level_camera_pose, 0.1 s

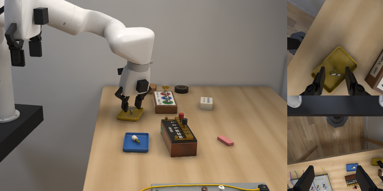R -283 222 900, 0 100 0, 15 0 99, 89. L -35 473 1243, -14 97 22, 84 0 54, 46. Camera 520, 1 34 94, 100 -2 0
R429556475500600500515500599089 L491618561486597522584500554046

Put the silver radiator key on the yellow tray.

L490610561486597522584500554046
